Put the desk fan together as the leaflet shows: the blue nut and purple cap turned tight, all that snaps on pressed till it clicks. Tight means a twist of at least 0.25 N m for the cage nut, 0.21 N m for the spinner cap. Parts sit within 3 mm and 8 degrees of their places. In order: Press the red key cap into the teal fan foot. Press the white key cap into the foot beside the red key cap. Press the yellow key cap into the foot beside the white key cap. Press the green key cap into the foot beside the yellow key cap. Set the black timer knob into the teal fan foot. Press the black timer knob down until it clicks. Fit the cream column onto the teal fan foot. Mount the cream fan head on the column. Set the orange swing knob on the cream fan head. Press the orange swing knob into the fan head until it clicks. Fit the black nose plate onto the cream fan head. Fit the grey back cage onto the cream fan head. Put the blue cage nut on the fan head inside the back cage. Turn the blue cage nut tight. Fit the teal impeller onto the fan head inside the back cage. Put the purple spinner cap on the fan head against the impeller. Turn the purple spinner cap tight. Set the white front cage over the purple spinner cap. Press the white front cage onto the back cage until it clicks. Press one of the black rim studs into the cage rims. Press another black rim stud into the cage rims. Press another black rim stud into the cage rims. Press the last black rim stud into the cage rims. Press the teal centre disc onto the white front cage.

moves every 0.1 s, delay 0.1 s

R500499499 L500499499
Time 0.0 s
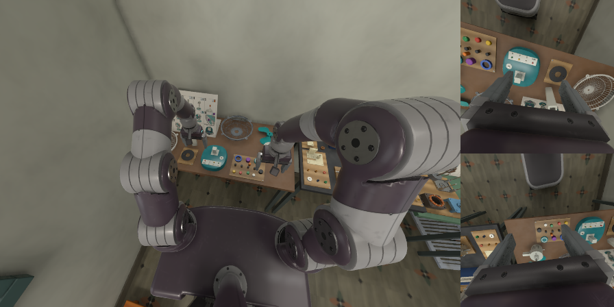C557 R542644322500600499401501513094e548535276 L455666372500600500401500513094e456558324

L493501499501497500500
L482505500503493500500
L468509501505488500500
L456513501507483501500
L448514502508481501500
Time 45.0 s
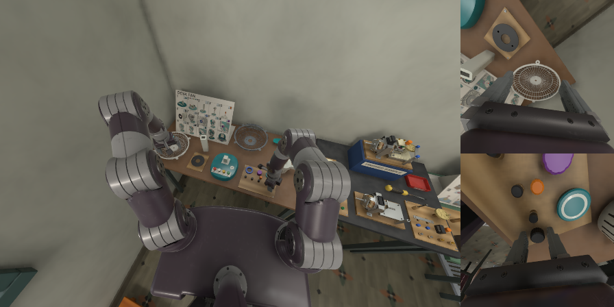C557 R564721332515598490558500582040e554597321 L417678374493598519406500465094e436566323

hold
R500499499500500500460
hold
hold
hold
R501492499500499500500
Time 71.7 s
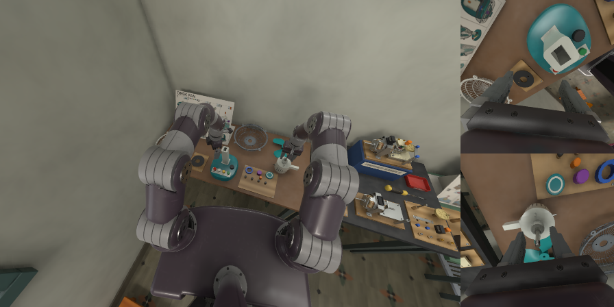C557 R584694366500600500405500531049e571583323 L475688377485599500537506407094e473580330

L472519501502474496500
L472519500502474496500
L472520501502474496500
L472520501502475496500
L473519500502476496500
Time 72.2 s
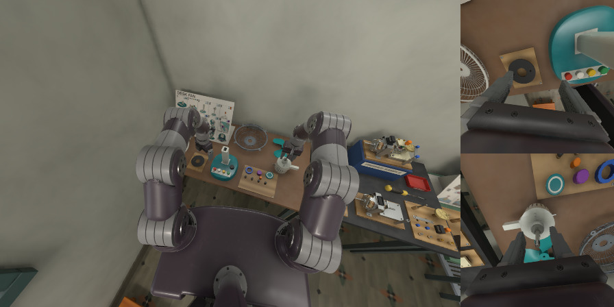C557 R584694366500600500405500531049e571583323 L460699378493600498576504435094e462587334

L475517499502478496500
L479515500502482497500
L483511500501486498500
L489507499501490499500
L493504500501494500500
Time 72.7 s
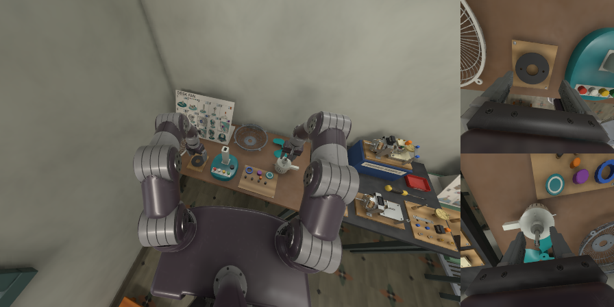C557 R584694366500600500405500531049e571583323 L449707378500600499593500464094e453594336

L497502499500498500500
hold
hold
R499505497499501500500
R498512496
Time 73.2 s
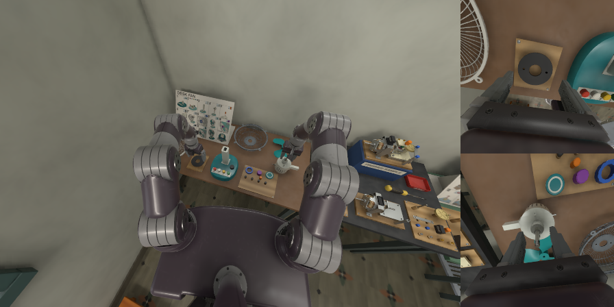C557 R584694366500600500405500531049e571583323 L448708378500600499594500467094e451595336

R498516496
R499516498500500500500
R500513499
R500509499
R500504499
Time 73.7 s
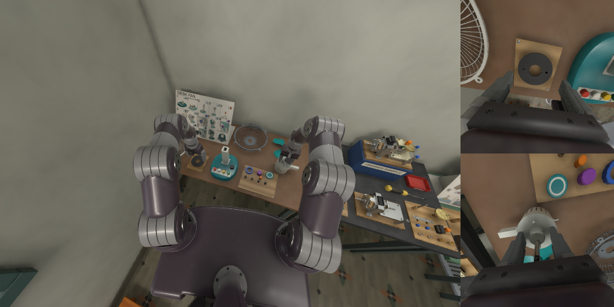C557 R583702365500600499405501531049e571589325 L448708378500600499594500467094e451595336

R500501499
hold
hold
R500499499500500500460
R500499499500500500460
R500499499500500500471
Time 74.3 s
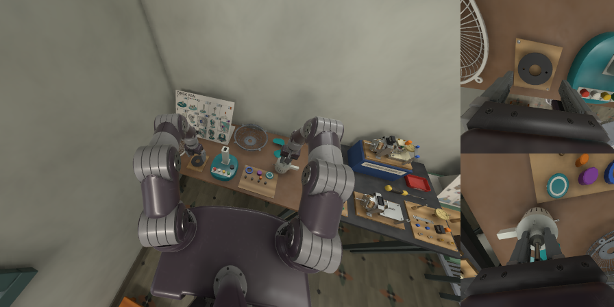C557 R583703365500600499405501531029e571590325 L448708378500600499594500467094e451595336

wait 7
R500493499
R500481499
R499468500502502500500 L499498498
R495458500506505499500
R488458501510510498500
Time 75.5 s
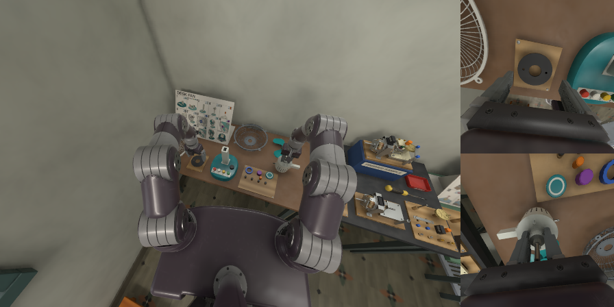C557 R583697364500600500405500532029e571585323 L447708378500600499594500467094e451595336

R481462503515514498500
R477470503517515500500
R478477502516512501500
R481482501513510501500
R482483501512509501500
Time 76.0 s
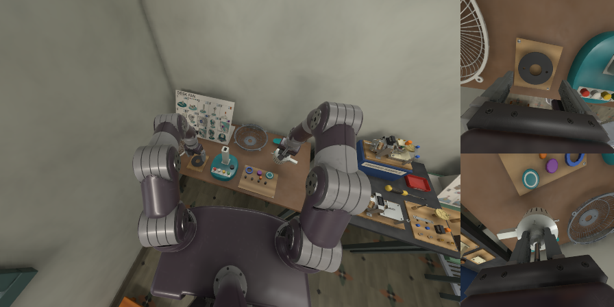C557 R574682366504597525414491551029e564567315 L448708378500600499594500467094e451595336

R475481502516510504500
R466479502520511507500
R460477502523510510500
R459477501523509511500
R459479501522507513500
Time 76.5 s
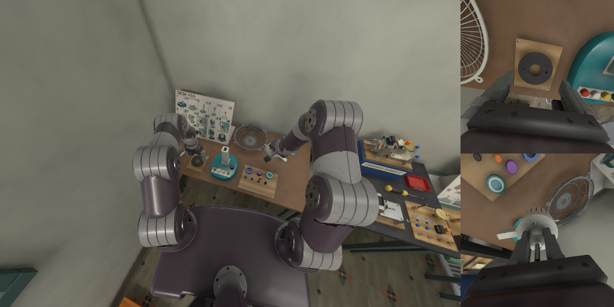C557 R559673368503584554427465559029e555561308 L447708378500600499594500467094e451595336

R459480502522506515500
R455480501522506515500
R452479500522507513500
R447478498521510510500 L500499499
R444476498520513509500
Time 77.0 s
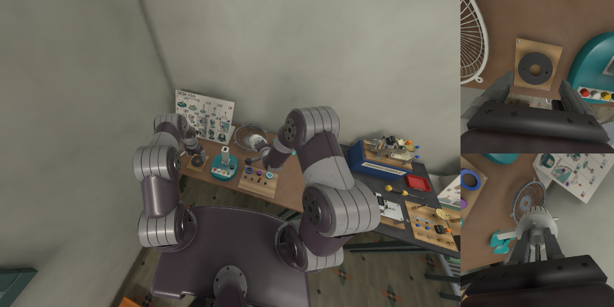C557 R537663369496557582447429546030e541564305 L447708378500600499594500467094e451595336

R443476497519514509500
R445476497520514511500
R449480496520514513500
R454483496520513515500
R461488495520512515500
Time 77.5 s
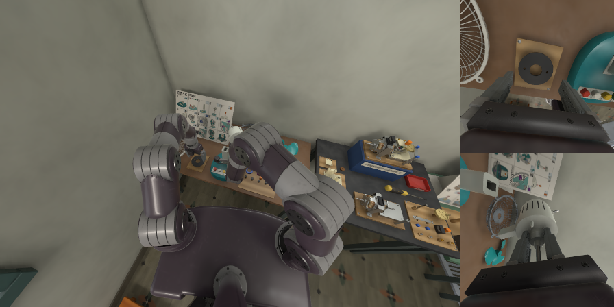C557 R509653369513526596472408529029e514572298 L448708378500600499594500467094e452595336

R467493495519512514500
R474500496516510512500
R482506497513508509500
R491511497509505506500
R497513498
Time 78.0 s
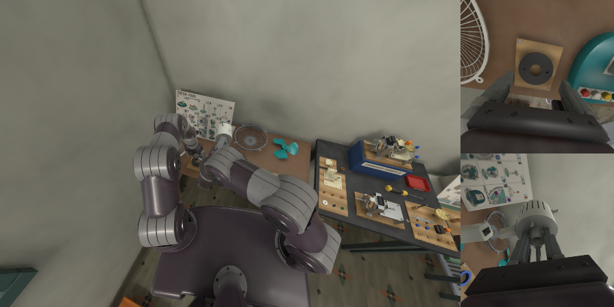C557 R493652368531503595498400504029e497588294 L448708378500600499594500467094e452595336

R500508498
Re487501509
Re488498509
Re488498509
Re488498510
Re488498510
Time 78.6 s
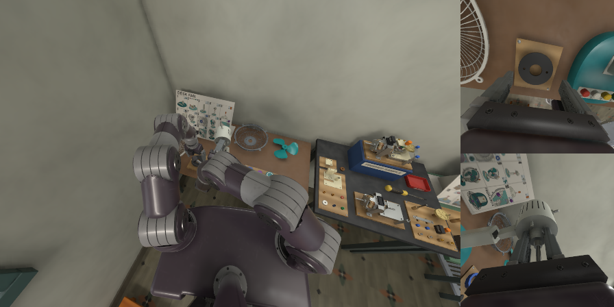C557 R492656368532502595500400502029e495593295 L448708378500600499594500467094e452595336

Re488498510
Re488498510
Re488498510
Re486498511
hold
R501496498 L501498498
Re487497510
Re486497510
Re486498511
Re486498511 L501499499
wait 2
R501497499503504502500
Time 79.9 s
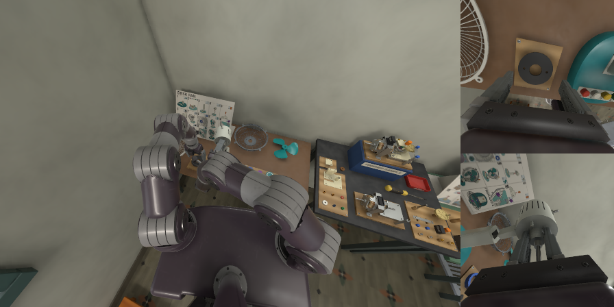C557 R492656368532502595500400502029e495593295 L448708378500600499594500467094e452595336

R502498499504507503500
R501499499504510505500
R501500499503512506500
R501499499504512506500
R501499498504510505500
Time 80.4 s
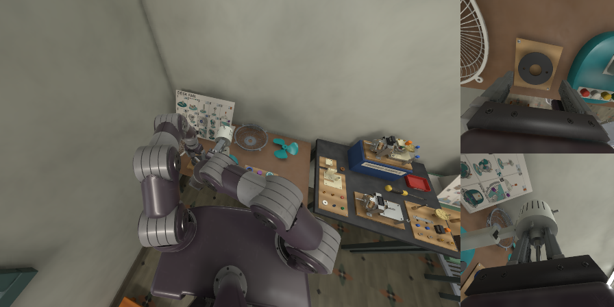C557 R492657368546503589507400499029e493596295 L448708378500600499594500467094e452595336

R501498498503506503500
R501497499502504502500
hold
hold
hold
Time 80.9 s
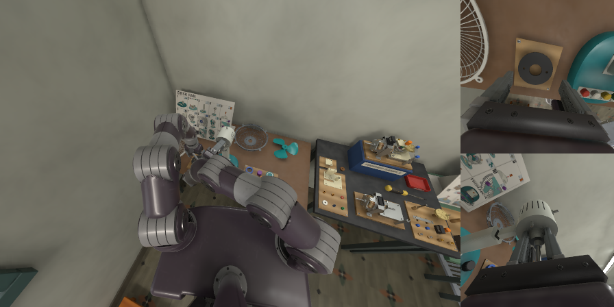C557 R492657368556504582513401496029e492599296 L448708378500600499594500467094e452595336

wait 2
R501500498503500499500
R500503498
R500504499
R501502499
R502500499
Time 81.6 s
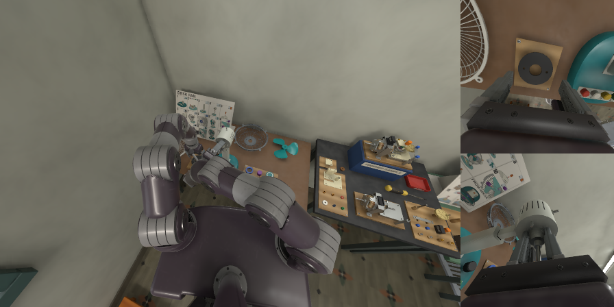C557 R492659368556503583513401495029e491601296 L448708378500600499594500467094e452595336

hold
hold
hold
R501500498
R501502498
R501503499
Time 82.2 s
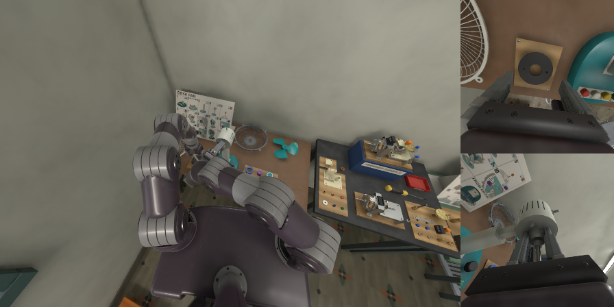C557 R492660368556503583513401495029e491602296 L448708378500600499594500467094e452595336

R501501499
hold
hold
hold
R501504499502500499510
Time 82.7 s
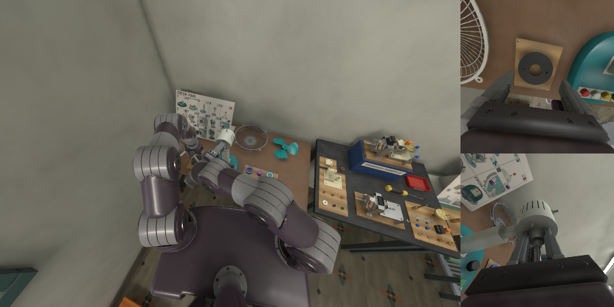C557 R492662368556503583513401495029e491604296 L448708378500600499594500467094e452595336

R501509499502500499505
R501513499
R501513499
R501513499
R501512499
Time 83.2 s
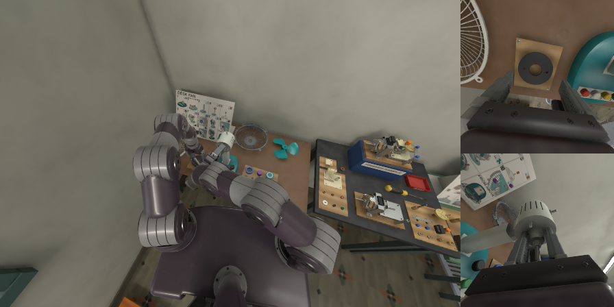C557 R492668368556502583512401494035e491610297 L448708378500600499594500467094e452595337

R501509499
R502505499
R502503499
hold
hold
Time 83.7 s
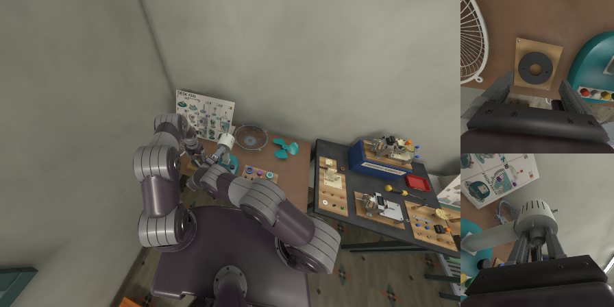C557 R492672368556501583512401494034e491614297 L448708378500600499594500467094e452595337

hold
R501499500500500500505
hold
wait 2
R498500494 L500499499
R491499484
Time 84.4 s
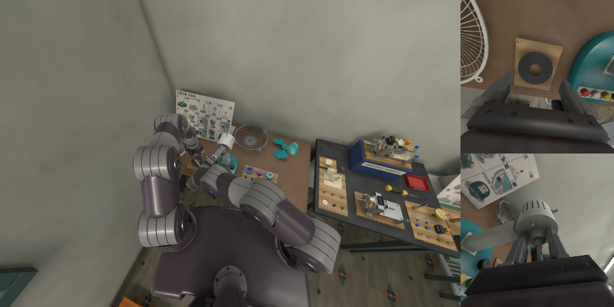C557 R492671368556501583512401494039e491614297 L448708379500600499594500467094e452595337

R497497477496498498500 L500498498
R514495476489496495500
R534494478482494492500
R547494481478493489500 L501499499
R552495483476492488500
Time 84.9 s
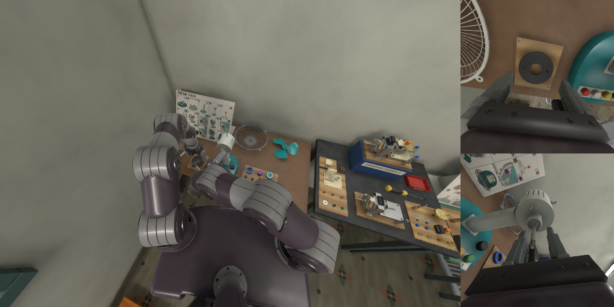C557 R496670359551510585505400508039e491603293 L448708378500600499594500467094e452595337

R552497483475492487500
R551499482475492487500
R549501483476492487500
R546505484476492488500
R542508485476491488500
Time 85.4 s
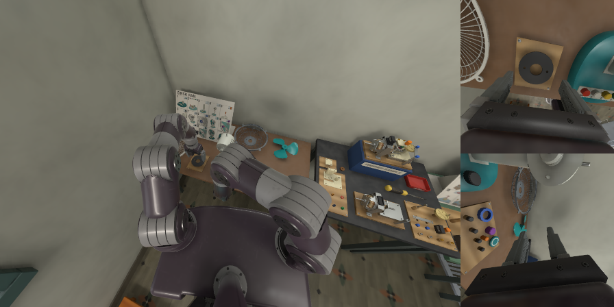C557 R521670350543536583480415548039e504581294 L448708378500600499594500467094e451595337

R536513486476489488500
R530518488476488488500
R522523490478487489500
R514528493479485490500
R510532495480482491500
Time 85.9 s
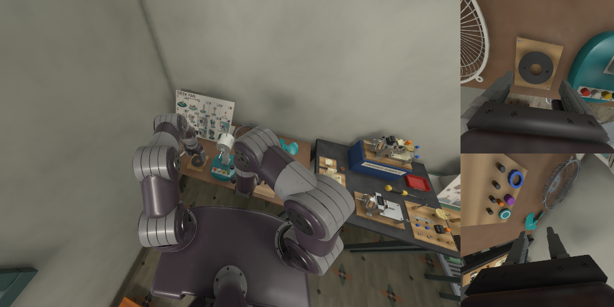C557 R538678344537561570452448570039e517574301 L447708378500600499594500467094e451595337

R509534497481480492500
R510534497482480493500
R513533498482480494500
R513532500482480495500
R511532502482480495500
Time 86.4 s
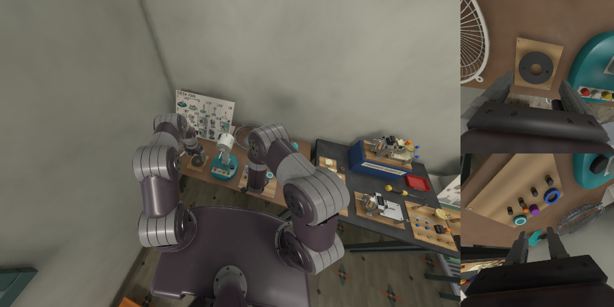C557 R543696342525578557423481561039e527582311 L448708378500600499594500467094e451595337

R508529503484481496500
R506524502487484497500
R504519503491488498500
R503516504495493499500
R502511503498497500500
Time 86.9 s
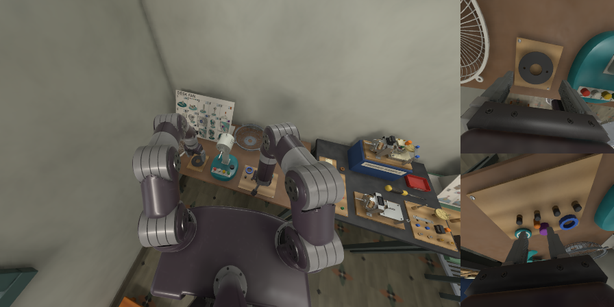C557 R547710344515590541407499536039e538589319 L447708378500600499594500467094e451595336

R501505501
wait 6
R500499500
hold
hold
hold
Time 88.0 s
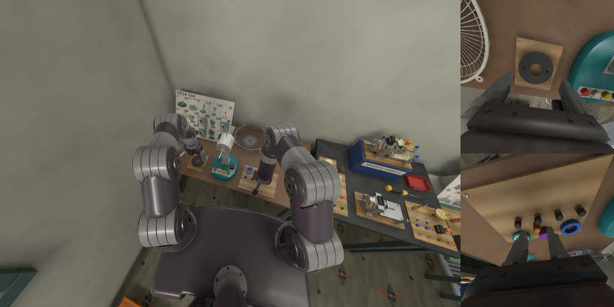C557 R547713345514591540406500534039e539592321 L447708378500600499594500467094e451595336

R501508501500501500489
R501515502499501500500
R502516503
R502512503
R502507502
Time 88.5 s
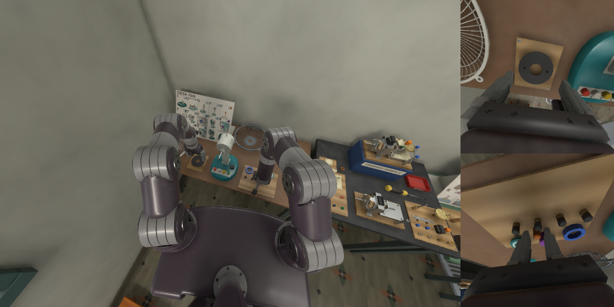C557 R548719347515591539406501535028e539597322 L447708378500600499594500467094e451595336

hold
hold
hold
R500499499500500500472
hold
hold
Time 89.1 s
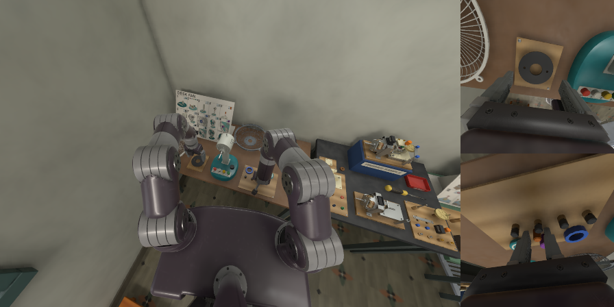C557 R548720347515591539406501535017e540599323 L447708378500600499594500467094e451595336

hold
R500492499
R499478500501499500500
R495464504505494500500
R488453510511486501500
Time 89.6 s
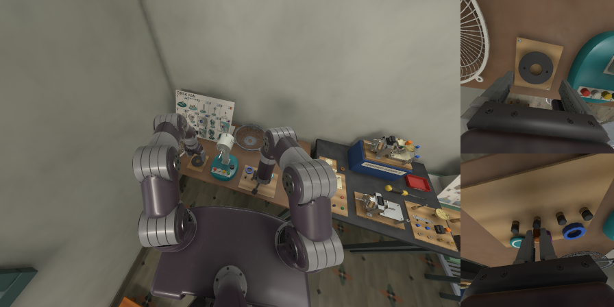C557 R548716347515591539406500534015e539595322 L447708378500600499594500467094e451595336

R482448515516481500500
R477446519518479500500
R472447522518479500500
R468449525518479500500
R466451525512480499500
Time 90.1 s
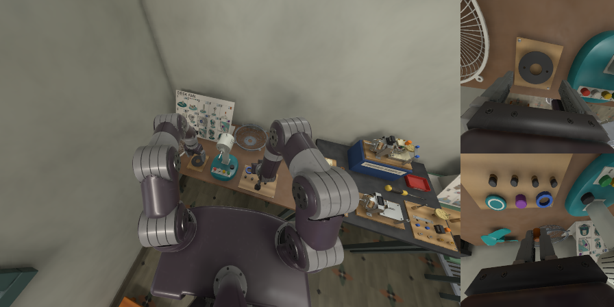C557 R538691355499578563400496503015e540577314 L447708378500600499594500467094e451595337

R464454524500481496500
R464456523489482492500
R463457522484483490500
R463457521482483489500
R463456521481483488500
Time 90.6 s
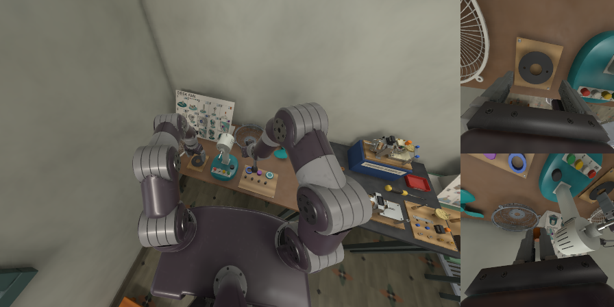C557 R520668368485581557405503470015e537560305 L447708378500600499594500467094e451595337

R463457521483483491500
R460460521487482497500
R463470519494482503500
R471484516501485507500
R482497512505490507500
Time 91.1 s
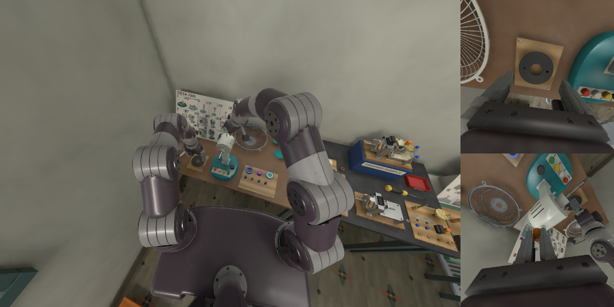C557 R502649379482594530419503442015e532556307 L448708378500600499594500467094e451595336

R492507506504495505500
R498510501
hold
R501501499
hold
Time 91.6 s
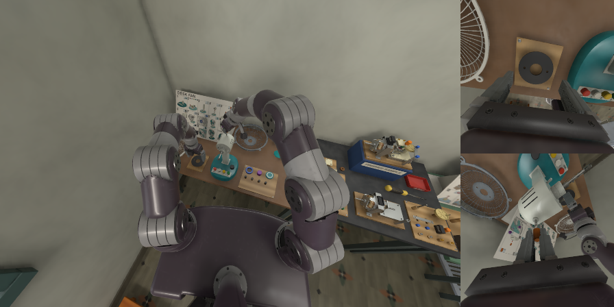C557 R496650382472591532425500434015e531560309 L447708378500600499594500467094e451595336

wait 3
R502504497
R503509496
R503509497501500500500
R502507498
hold
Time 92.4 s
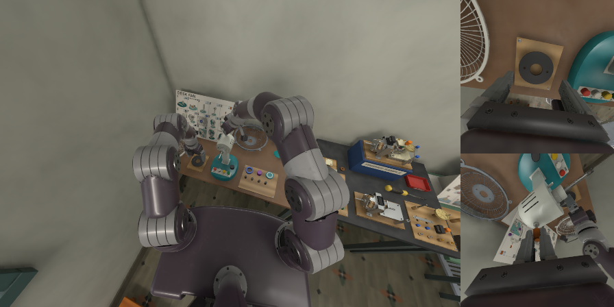C557 R497654382472590532425500434015e531561310 L448708378500600499594500467094e451595336

hold
R501503499499500499500
hold
hold
hold
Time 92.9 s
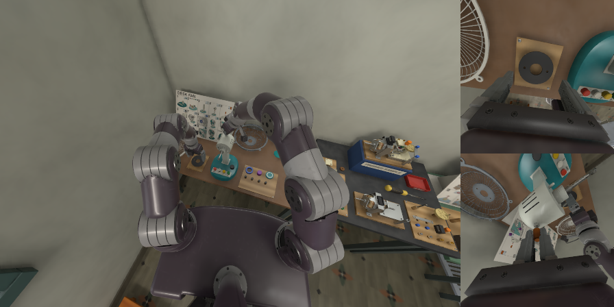C557 R497654382472590533424501434015e531561310 L448708378500600499594500467094e451595337

R500507498
R500512498498500499500
R499516498
R499519498
R499521498
R499515500
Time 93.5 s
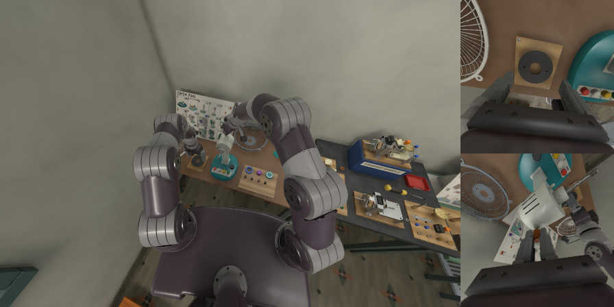C557 R496656383473590533424501435016e530563313 L447708379500600499594500467094e451595338

R500514498
hold
hold
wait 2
R500507497
R501502497
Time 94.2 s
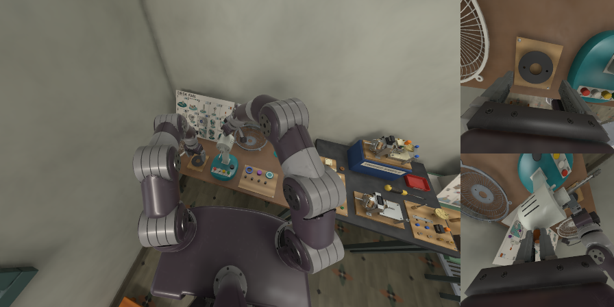C557 R496657383473590533424501435015e530563313 L447708379500600499594500467094e451595338

R501499497
R501497497
hold
hold
R501497498
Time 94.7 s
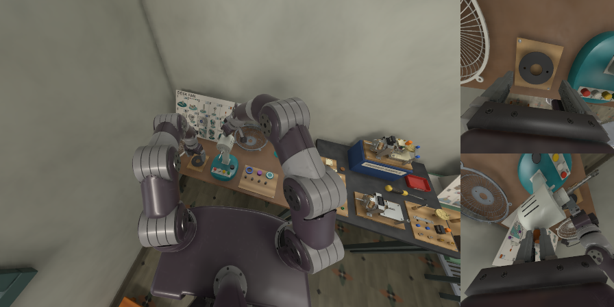C557 R497657382473591531424500435015e531562311 L448708378500600499594500467094e451595336

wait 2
R501498498499500498500
R501499498498500496500
R501501498498500496500
R501503498
R501503498
